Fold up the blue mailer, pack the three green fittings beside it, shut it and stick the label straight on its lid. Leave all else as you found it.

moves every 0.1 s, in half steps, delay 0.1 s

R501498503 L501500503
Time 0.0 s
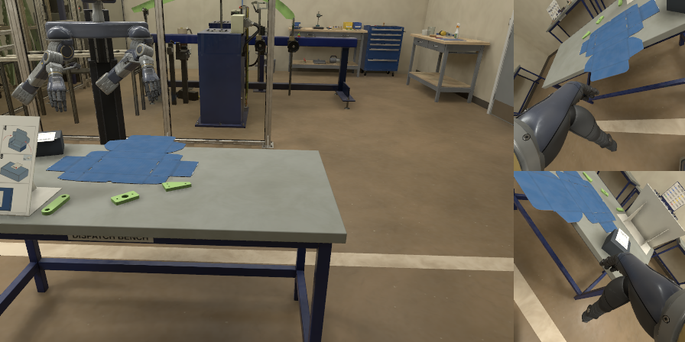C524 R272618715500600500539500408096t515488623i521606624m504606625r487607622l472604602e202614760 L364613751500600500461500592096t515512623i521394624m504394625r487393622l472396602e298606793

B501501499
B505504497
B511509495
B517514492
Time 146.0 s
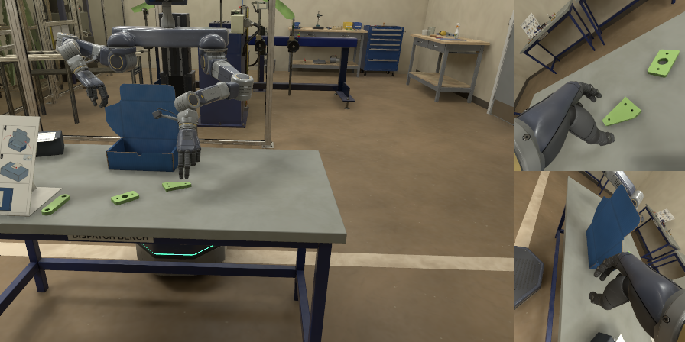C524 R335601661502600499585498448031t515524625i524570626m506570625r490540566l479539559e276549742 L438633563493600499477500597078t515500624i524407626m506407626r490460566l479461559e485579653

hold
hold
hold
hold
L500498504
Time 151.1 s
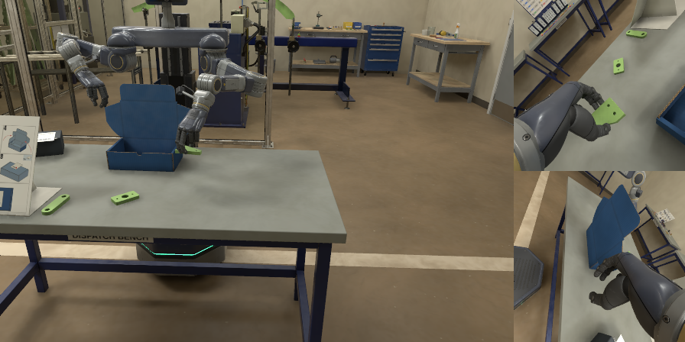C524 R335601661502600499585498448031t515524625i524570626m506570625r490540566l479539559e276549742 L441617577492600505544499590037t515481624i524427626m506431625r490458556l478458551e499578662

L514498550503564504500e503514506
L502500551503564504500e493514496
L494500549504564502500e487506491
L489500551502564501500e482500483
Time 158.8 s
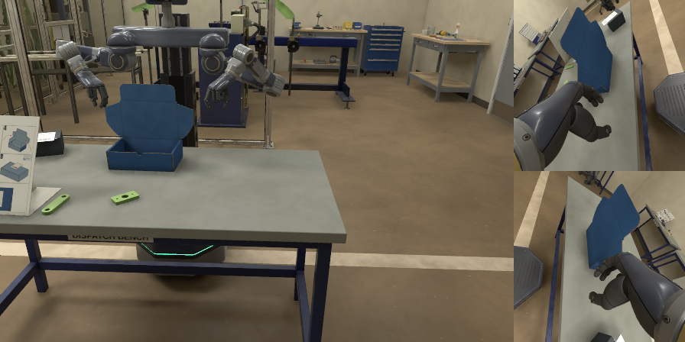C524 R335601661502600499585498448031t515524625i524570626m506570625r490540566l479539559e274557741 L460601658500600500588500548049t515485625i524421626m507422626r490460566l479461560e522590720

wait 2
B500501499
B499505498
B497510496
B495516494
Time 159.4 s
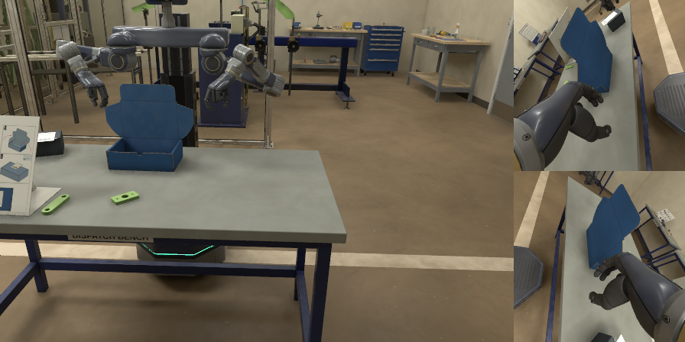C524 R335601662502600499585498448031t515524625i524570626m506570625r490540566l479539559e275557741 L460601658500600500588500547049t515485625i524421626m507422626r490460566l479461560e522590720

B494521492
B493526490
B492530488
B490535486
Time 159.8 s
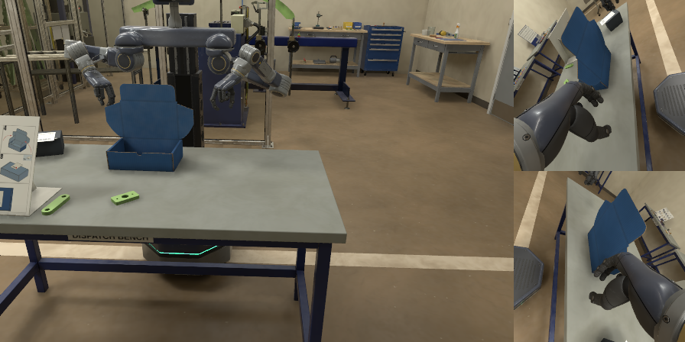C524 R342601666502600499584498446031t515524625i524570626m506570625r490540566l479539559e284557747 L467601659500600500589500545049t515485625i524421626m507422626r490460566l479461560e531590720

B489539485
B488544483
B487548482
B486552480
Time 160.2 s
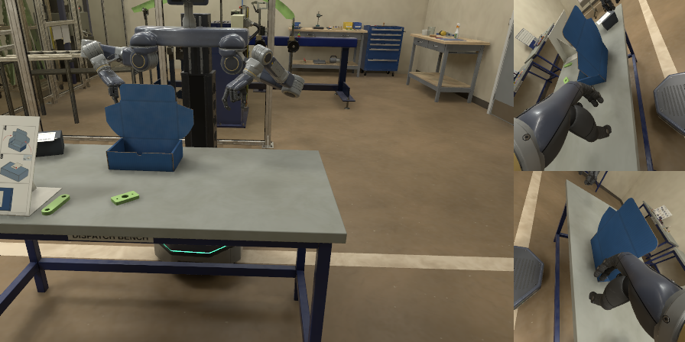C524 R356601672502600499581498442031t515524625i524570626m506570625r490540566l479539559e301557756 L480600660500600500591500541049t515485625i524421626m507422626r490460566l479461560e547590718

B485555479
B485558477
B484561476
B483564475
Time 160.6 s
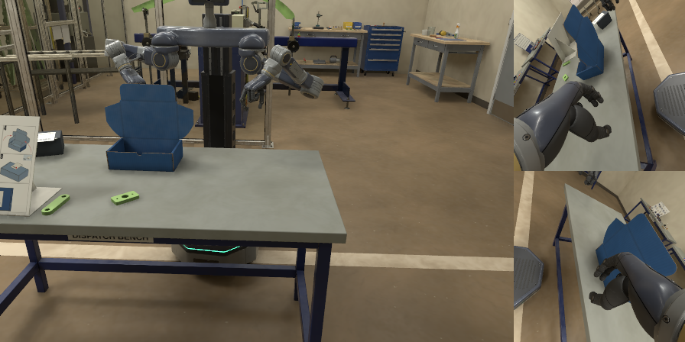C524 R376601681502600499577498437031t515524625i524570626m506570625r490540566l479539559e327557768 L499601660500600500594500535049t515485625i524421626m507422626r490460566l479461560e569590714

B482566475
B482568474
B482569473
B482571473
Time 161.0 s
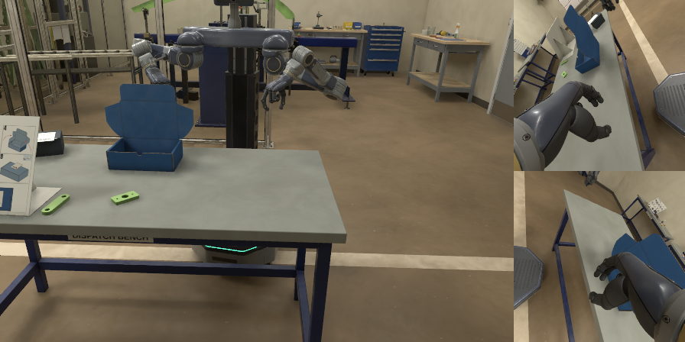C524 R400601689502600499572498431031t515524625i524570626m506570625r490540566l479539559e358557780 L522601659500600500596500528049t515485625i524421626m507422626r490460566l479461560e595590707

B481571473
B481572472
B481572472
B482572472
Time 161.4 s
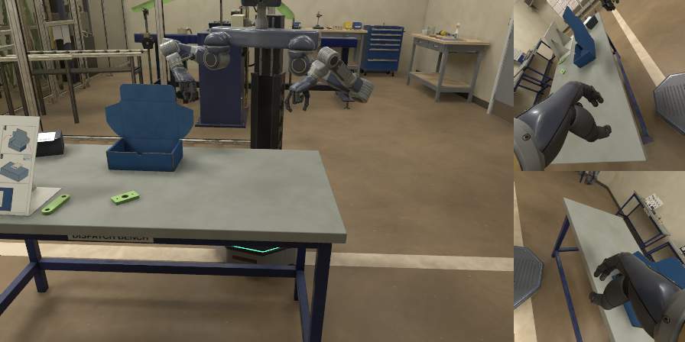C524 R428601696501600499566498425031t515524625i524570626m506570625r490540566l479539559e393557790 L546601656500600500598500520049t515485625i524421626m507422626r490460566l479461560e623590698

B482570473
B482569473
B482568474
B482566475
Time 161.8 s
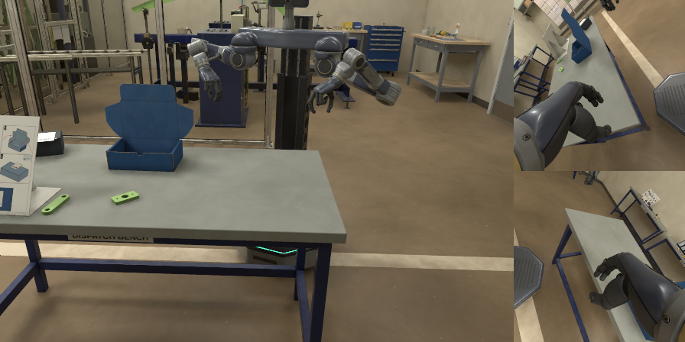C524 R455601701501600498560498420031t515524625i524570626m506570625r490540566l479539559e428557797 L570601651500600500599500512049t515485625i524421626m507422626r490460566l479461560e650590686

B483564476
B484562476
B484559477
B485555478
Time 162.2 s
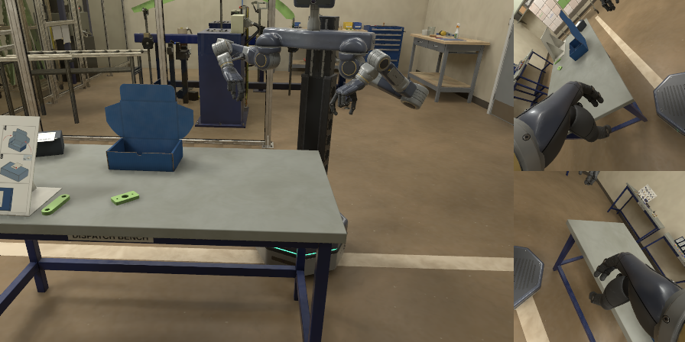C524 R481601703501600498553498416031t515524625i524570626m506570625r490540566l479539559e461557801 L592601645500600500600500504049t515485625i524421626m507422626r490460566l479461560e674590674

B486552480
B487548482
B488544483
B489540484
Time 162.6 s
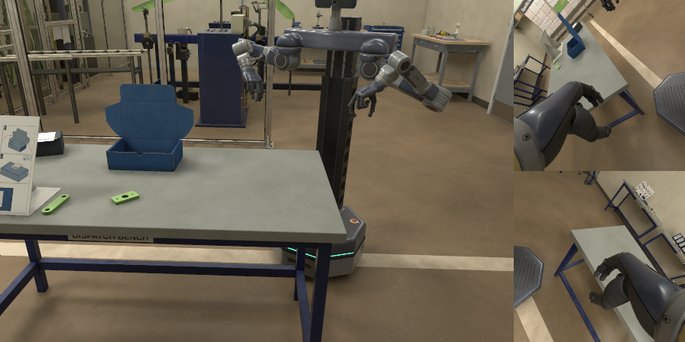C524 R502601703501600498548498412031t515524625i524570626m506570625r490540566l479539559e488557803 L609601638500600500600500498049t515485625i524421626m507422626r490460566l479461560e693590662

B490535486
B492530488
B493526490
B494521492
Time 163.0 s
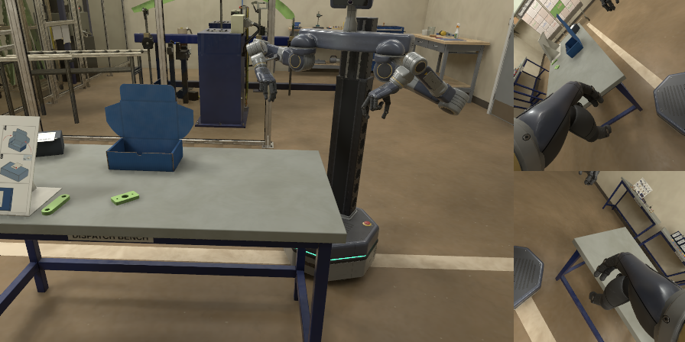C524 R516601703501600498544498410031t515524625i524570626m506570625r490540566l479539559e507557803 L620601633500600500600500494049t515485625i524421626m507422626r490460566l479461560e705590654

B495516494
B497511496
B498506498
B500502499
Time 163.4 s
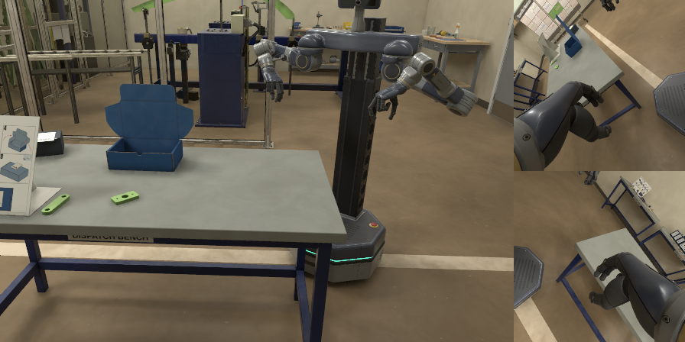C524 R523601703501600498543498410031t515524625i524570626m506570625r490540566l479539559e515557802 L625601631500600500600500492049t515485625i524421626m507422626r490460566l479461560e711590649

B501503498
B503506496
B504510495
B505513493
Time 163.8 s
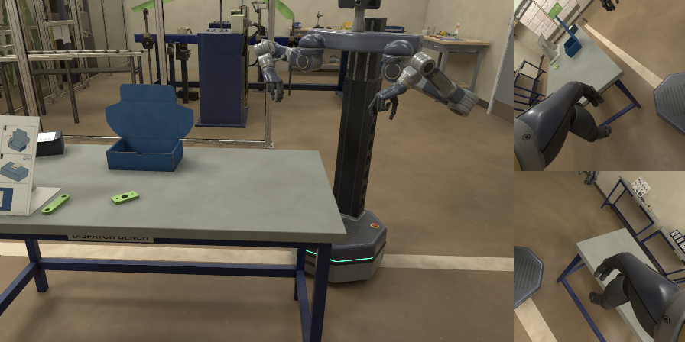C524 R523601702501600498542498409031t515524625i524570626m506570625r490540566l479539559e517557802 L625600630500600500600500491049t515485625i524421626m507422626r490460566l479461560e711590647

B507517491
B508520489
B509523487
B511525485
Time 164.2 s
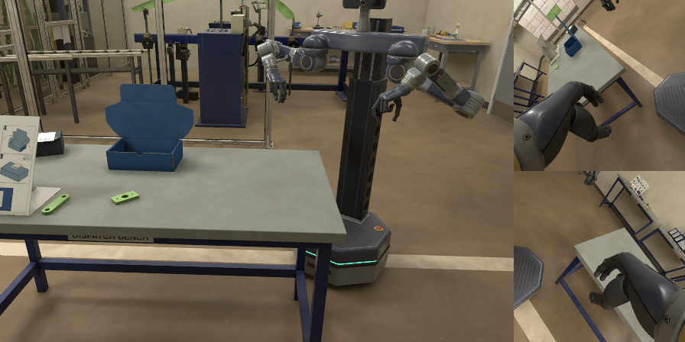C524 R527601698501600498539498408031t515524625i524570626m506570625r490540566l479539559e523557798 L627601623500600500599500488049t515485625i524421626m507422626r490460566l479461560e713590639

R502498501 B512529484
B513532482
B514535480
B516538478
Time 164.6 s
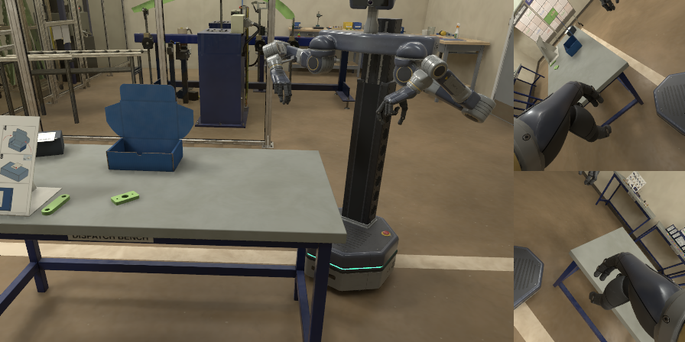C524 R532601692501600498535498406031t515524625i524570626m506570625r490540566l479539559e534557792 L629601612500600500599500483049t515485625i524421626m507422626r490460566l479461560e716590623

B517541477
B518543476
B519545474
B521548473
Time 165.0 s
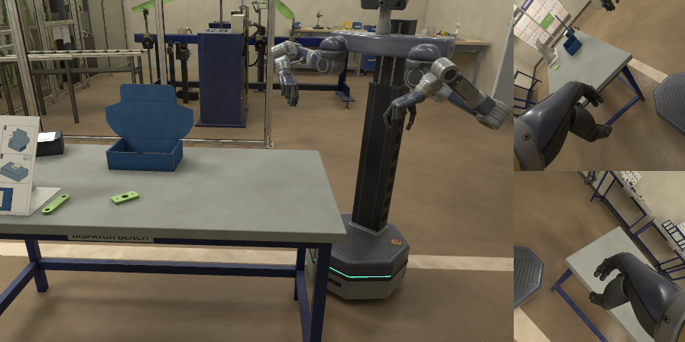C524 R540601682501600498528498404031t515524625i524570626m506570625r490540566l479539559e548557781 L630601595500600500597500477049t515485625i524421626m507422626r490460566l479461560e718590600

B522551471
B523553470
B523555469
B524557468
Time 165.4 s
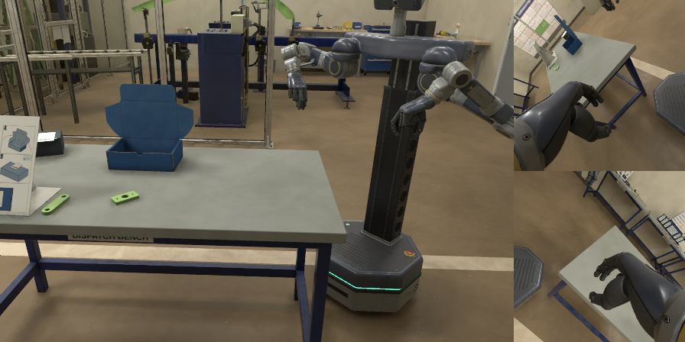C524 R548601668501600498520498402031t515524625i524570626m506570625r490540566l479539559e565557767 L631601574500600500595500468049t515485625i524421626m507422626r490460566l479461560e718590572

B525558466
B526560465
B527562465
B528564464
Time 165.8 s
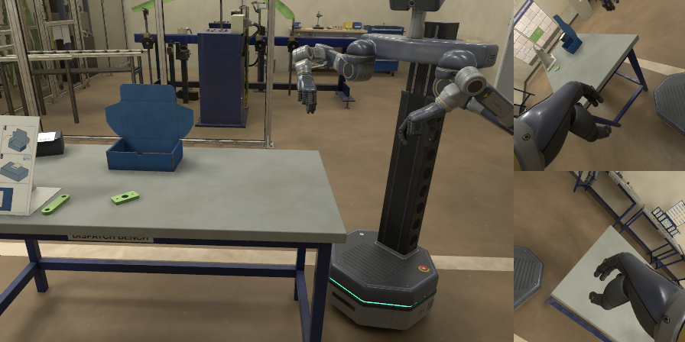C524 R556601652500600498510498400031t515524625i524570626m506570625r490540566l479539559e583557749 L629601550500600500591500459049t515485625i524421626m507422626r490460566l479461560e716590539

B528565463
B529566462
B529567462
B530568462
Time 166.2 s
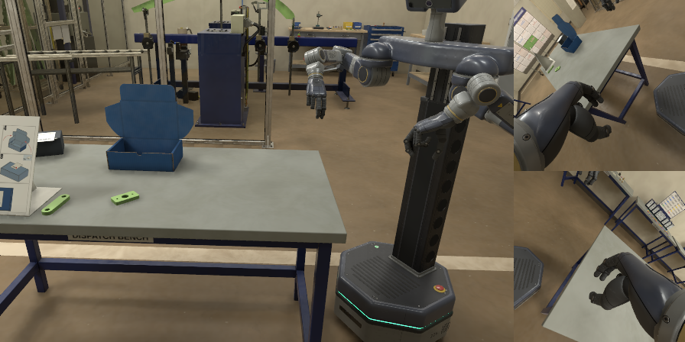C524 R564601633500600498499498400031t515524625i524570626m506570625r490540566l479539559e601557726 L624601524500600500586500449049t515485625i524421626m507422626r490460566l479461560e709590503

B530568461
B530569460
B530569460
B531570460
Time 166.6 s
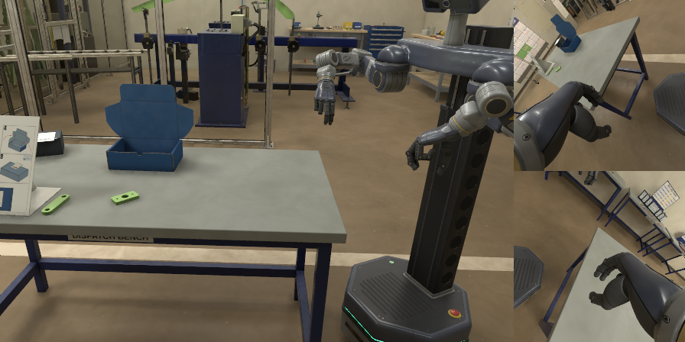C524 R569601612500600498487498401031t515524625i524570626m506570625r490540566l479539559e617557700 L616601496500600500579500439049t515485625i524421626m507422626r490460566l479461560e698590465

B531570460
B530570460
B530569461
B530569461
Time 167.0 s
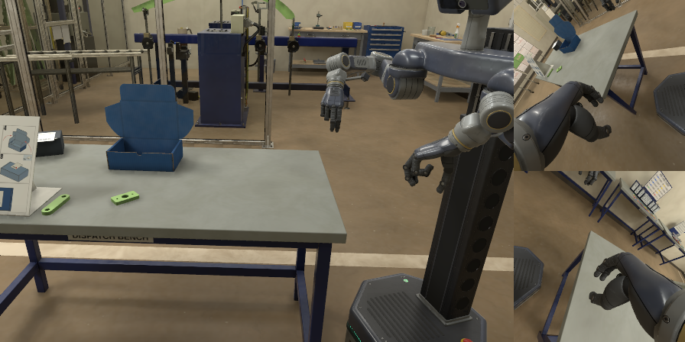C524 R571601591500600498475498403031t515524625i524570626m506570625r490540566l479539559e630557672 L604601470500600500571500430049t515485625i524421626m507422626r490460566l479461560e682590429

B530569461
B530568461
B530567461
B529566462
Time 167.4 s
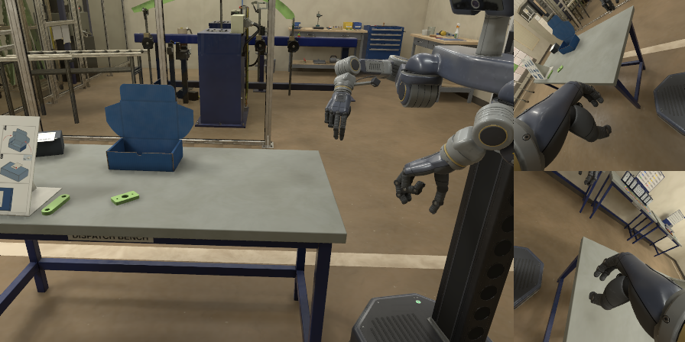C524 R571601569499600498463498407031t515524625i524570626m506570625r490540566l479539559e639557643 L589601445500600500562500422049t515485625i524421626m507422626r490460566l479461560e662590395

B528565463
B528564464
B527563464
B526561465
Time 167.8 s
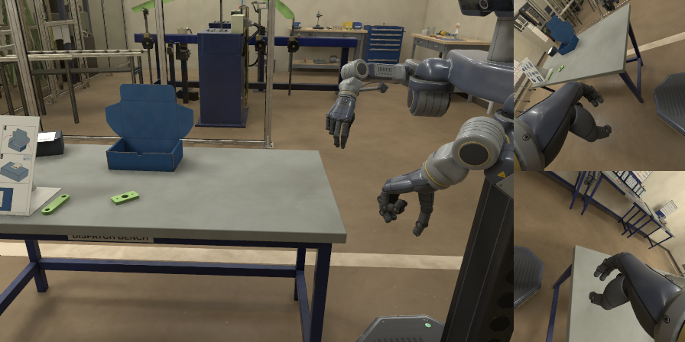C524 R569601549499600498453498412031t515524625i524570626m506570625r490540566l479539559e644557614 L573601423500600500553500415049t515485625i524421626m507422626r490460566l479461560e639590366

B525559466
B525557468
B524555469
B523553470
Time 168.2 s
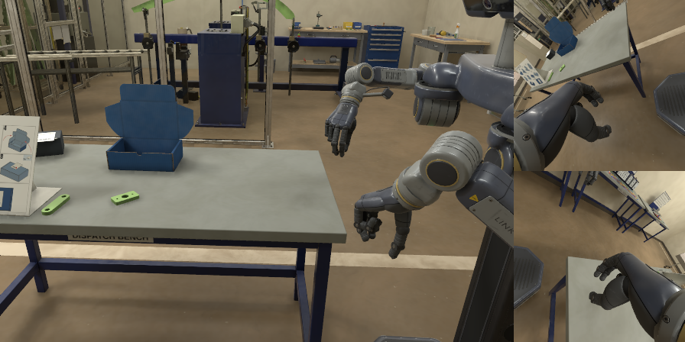C524 R565601530499600498444498417031t515524625i524570626m506570625r490540566l479539559e646557588 L555601405500600500544500410049t515485625i524421626m507422626r490460566l479461560e615590342

B522551470
B521549472
B519547474
B518544475
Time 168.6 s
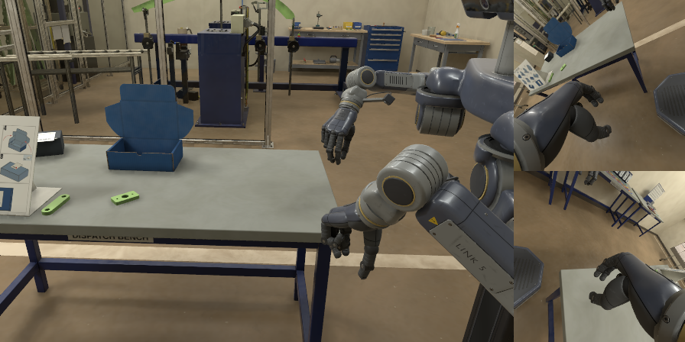C524 R559601515499600498437498423031t515524625i524570626m506570625r490540566l479539559e646557565 L539601392500600500536500407049t515485625i524421626m507422626r490460566l479461560e593590323

B517541476
B516539478
B515536480
B514533482
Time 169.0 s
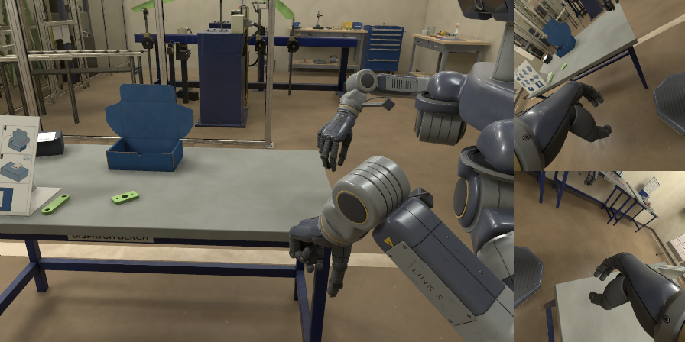C524 R554601503499600498431498427031t515524625i524570626m506570625r490540566l479539559e645557547 L525601381500600500529500404049t515485625i524421626m507422626r490460566l479461560e574590309

B513530483
B511527485
B509523487
B508520488
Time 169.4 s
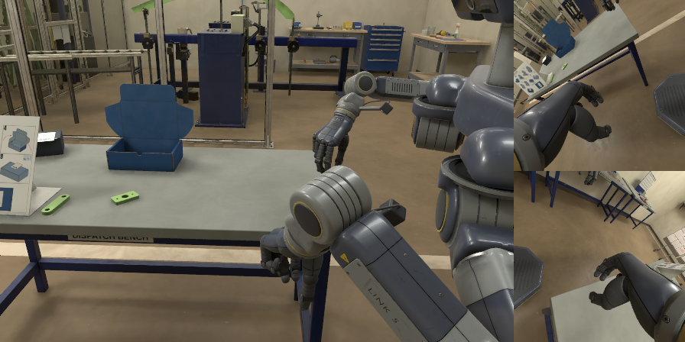C524 R550601495499600499428498431031t515524625i524570626m506570625r490540566l479539559e642557533 L514601375500600500524500403049t515485625i524421626m507422626r490460566l479461560e559590299

B507517490
B506514492
B505511494
B503508496
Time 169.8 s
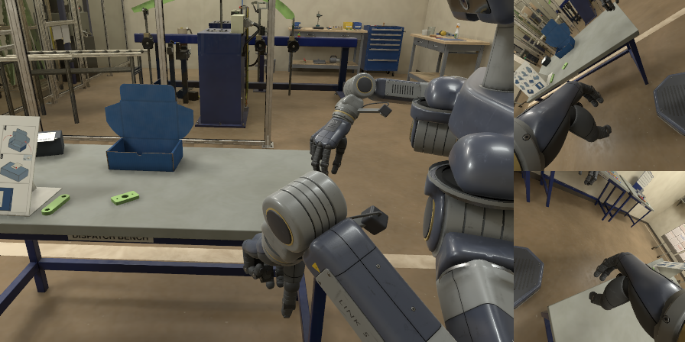C524 R547601490499600499426498433031t515524625i524570626m506570625r490540566l479539559e641557526 L508601371500600500521500402049t515485625i524421626m507422626r490460566l479461560e551590294

B501504498
hold
hold
hold
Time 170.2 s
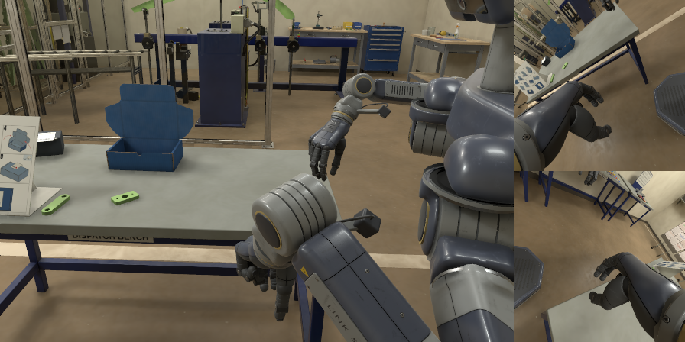C524 R546601489499600499425498434031t515524625i524570626m506570625r490540566l479539559e640557524 L506601370500600500520500402049t515485625i524421626m507422626r490460566l479461560e548590293

hold
hold
hold
hold
